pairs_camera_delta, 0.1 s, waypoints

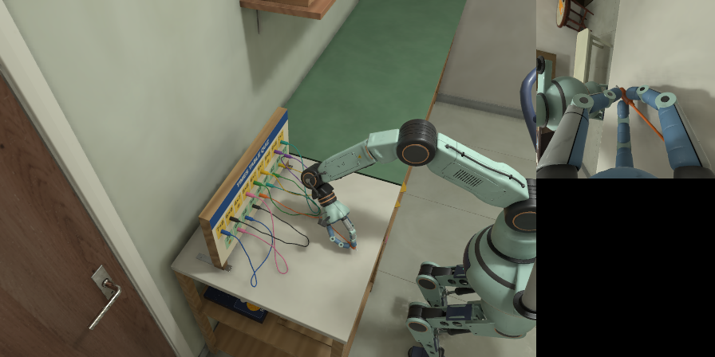R 273 213 1363, 47 88 3, -33 14 93, 10, tips 0 -15 147, 13 2 144, -10 2 143. Base. Camera 1198, -6 -68 -73

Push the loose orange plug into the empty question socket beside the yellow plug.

position x=-17 y=-30 z=-4 rotation rx=+3.1 ry=+7.0 rz=+13.1 grip=-9 thumb thumb_x=+0 thumb_y=+0 thumb_z=+0 index index_x=-15 index_y=-3 index_z=-8 middle middle_x=+13 middle_y=-2 middle_z=-6 | base forward=+0 left=+0 turn_left=+0.0
